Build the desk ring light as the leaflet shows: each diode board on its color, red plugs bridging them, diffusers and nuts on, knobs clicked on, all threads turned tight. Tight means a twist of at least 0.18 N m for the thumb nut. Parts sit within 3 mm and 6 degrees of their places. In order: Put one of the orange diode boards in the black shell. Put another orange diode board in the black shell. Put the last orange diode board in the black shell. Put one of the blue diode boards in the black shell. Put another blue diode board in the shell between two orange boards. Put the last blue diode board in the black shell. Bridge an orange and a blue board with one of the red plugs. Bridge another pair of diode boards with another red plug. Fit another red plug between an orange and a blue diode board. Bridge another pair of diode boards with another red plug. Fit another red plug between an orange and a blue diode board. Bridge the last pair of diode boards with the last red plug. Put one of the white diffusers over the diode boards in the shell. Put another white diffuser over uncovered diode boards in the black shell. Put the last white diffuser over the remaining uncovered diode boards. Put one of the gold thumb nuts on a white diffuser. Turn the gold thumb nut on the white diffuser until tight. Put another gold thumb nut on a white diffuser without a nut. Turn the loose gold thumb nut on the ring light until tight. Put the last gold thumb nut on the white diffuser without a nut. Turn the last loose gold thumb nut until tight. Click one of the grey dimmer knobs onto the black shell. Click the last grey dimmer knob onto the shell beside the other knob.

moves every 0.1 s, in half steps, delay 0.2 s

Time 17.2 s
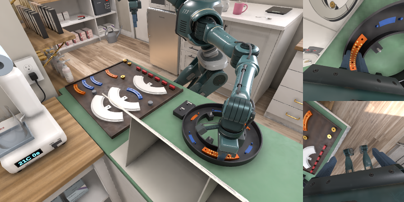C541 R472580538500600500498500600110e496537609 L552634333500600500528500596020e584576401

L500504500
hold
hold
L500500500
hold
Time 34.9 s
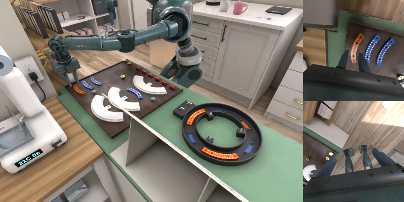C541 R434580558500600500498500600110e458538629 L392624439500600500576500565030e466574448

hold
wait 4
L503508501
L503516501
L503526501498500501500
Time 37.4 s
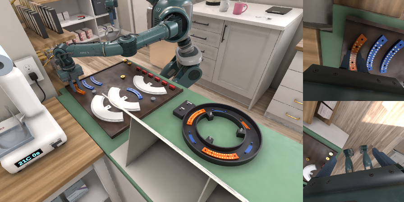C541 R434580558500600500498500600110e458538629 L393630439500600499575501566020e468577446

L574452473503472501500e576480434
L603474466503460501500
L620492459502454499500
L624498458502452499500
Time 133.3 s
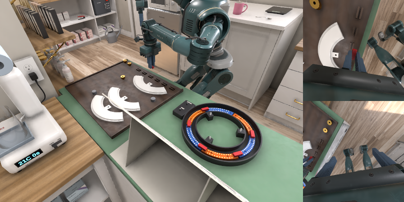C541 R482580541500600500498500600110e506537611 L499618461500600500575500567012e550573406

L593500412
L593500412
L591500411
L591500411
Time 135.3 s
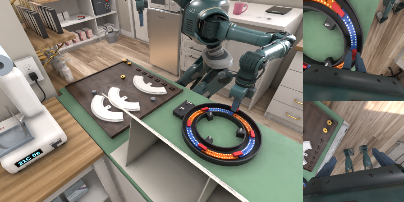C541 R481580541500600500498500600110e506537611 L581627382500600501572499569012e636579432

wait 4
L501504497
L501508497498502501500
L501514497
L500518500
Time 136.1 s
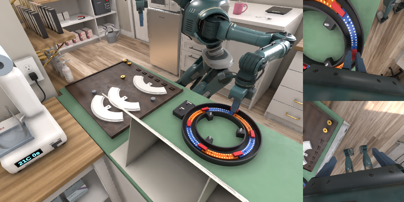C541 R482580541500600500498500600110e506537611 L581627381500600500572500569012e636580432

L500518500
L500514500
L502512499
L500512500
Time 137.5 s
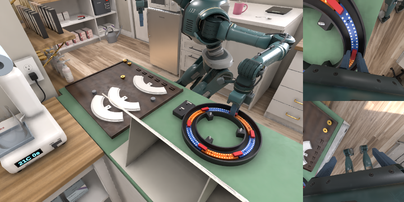C541 R482580541500600500498500600110e506537611 L581632381500600500573500569020e637581432

L498468501e498496497
L484450509e493490490
L463442520e489486484
L432458539502500499500e477486470
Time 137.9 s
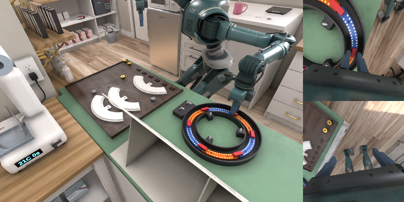C541 R482580541500600500498500600110e506537611 L580626382500600500573501569020e636580432

L404480554502498499500e462492456
L391496560e452496448
L388500563500500500535e445498445
L389500564501500502500e434496443
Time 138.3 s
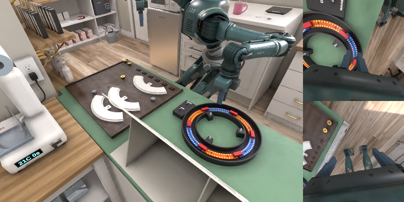C541 R481580541500600500498500600110e506538611 L562620392501600500572500569020e629578424

L389500564e420492441
L389502561503498501500e406492441
L389502561e401494444
L388500563
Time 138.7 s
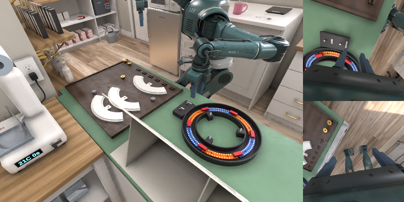C541 R482580541500600500498500600110e506537611 L538621405501600500572500570049e612576411

L390500563
L389498561
L391500560500498500500
L389502561
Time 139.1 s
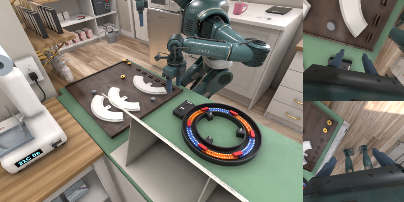C541 R482580540500600500498500600110e506538611 L515620419500600500572500570055e587574402

L389502561
L398504556e385494513
Re500496500 L410506549e403490518
L438512533
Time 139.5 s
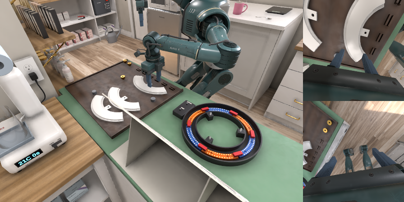C541 R481580540500600500498500600110e506537611 L489621433501600500571499571055e560574403

L464514518
L486510507
hold
hold
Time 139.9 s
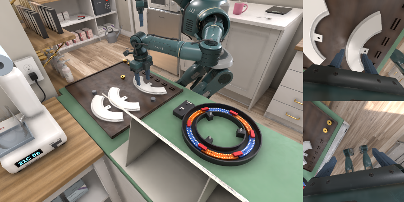C541 R481580541500600500498500600110e506537611 L482623437501600500571500571055e550573405

hold
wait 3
L502508499
L502518499
L502528499
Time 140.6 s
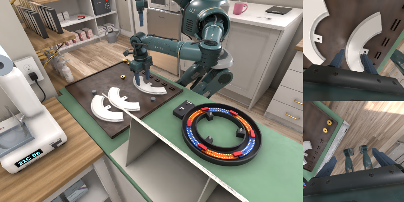C541 R482580541500600500498500600110e506537611 L483623437500600500571500570055e551573405

L500530500
L500528500
L500522500
L500514500
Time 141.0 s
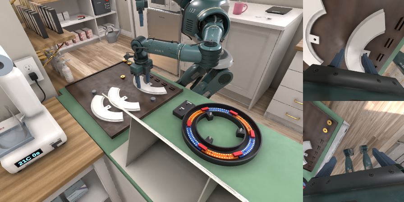C541 R482580541500600500498500600110e506537611 L483629437500600500571500570055e551574405

L500508500
L500504500
hold
L500500500501500502479
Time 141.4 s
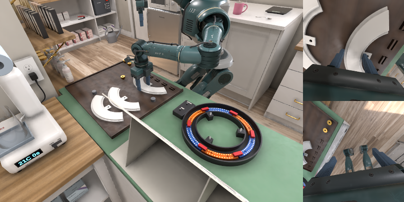C541 R482580541500600500498500600110e506537611 L483632437500600500571500570055e551575405

hold
hold
hold
hold
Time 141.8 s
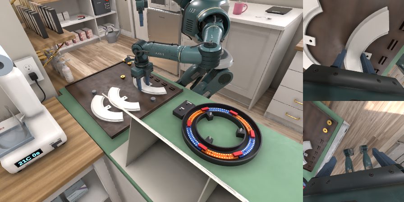C541 R482580541500600500498500600110e506537611 L483632437500600500571500570044e551575405

hold
L500486500
L502470496
L509448484
L518438466
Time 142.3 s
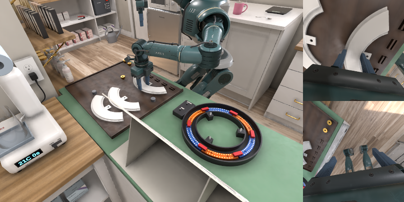C541 R481580541500600500498500600110e506537611 L483628436500600500571500570044e552574405

L532450437
L547472412499500498500
L555490397
L558496390
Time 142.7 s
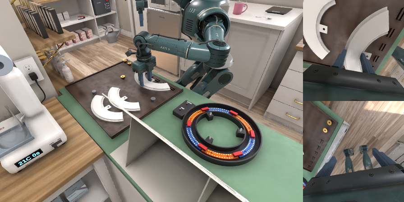C541 R481580541500600500498500600110e506537611 L489619424500600500571500570044e561573403

L560500389
L560500389
L560500389
L560500386
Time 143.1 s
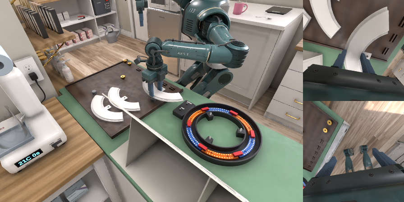C541 R482580540500600500498500600110e506537611 L502619401500600501571500570044e576573401

L560498386497502499500e536506502
L560498389e526508502
L558500390
L557500388
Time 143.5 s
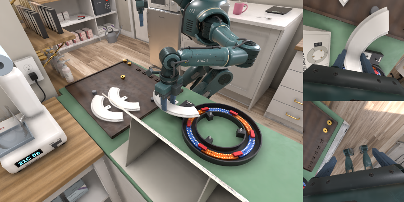C541 R482580541500600500498500600110e506538611 L515619377500600501572499570044e585574402

L558498387
L556498391497500499500
L552502399
L547504409
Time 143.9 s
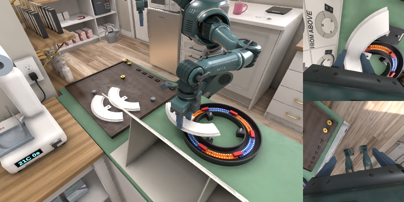C541 R482580540500600500498500600110e506538611 L527619354500600501572499570044e584574402

L532506434
L517506461
L506504481
L499500496499500498500
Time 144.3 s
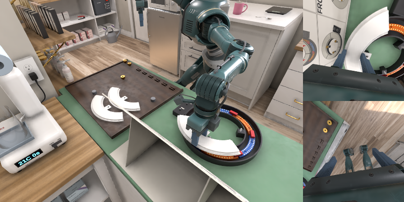C541 R482580540500600500498500600110e506538611 L535620340500600501572499570044e576574401

hold
L498500501
hold
hold
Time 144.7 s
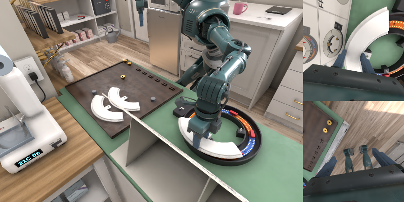C541 R482580540500600500498500600110e506538611 L535620339501600500572499570044e575574401

hold
L501500502
L505502504
L511502505
L511502505
L509504506
L509506506
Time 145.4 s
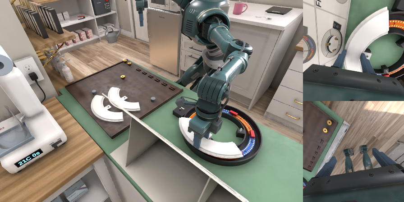C541 R482580540500600500498500600110e506538611 L536621340501600500572499570044e578574402

L509508503
L507508503
L504510502
L504510502498500501500
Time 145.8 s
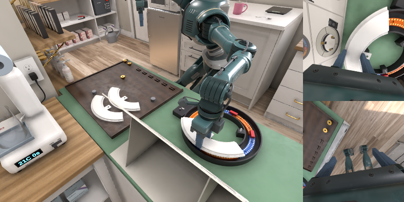C541 R482580540500600500498500600110e506538611 L538622341501600500572499570044e581574402

L504510502
L504510502
L503510501
L500510500
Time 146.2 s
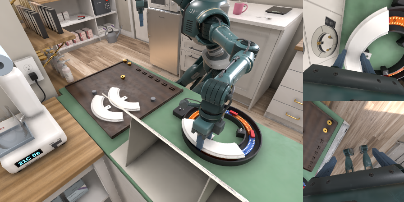C541 R482580540500600500498500600110e506538611 L538624341500600499572500570044e583574402

L500512500
L500512500
L500510500
L500510500
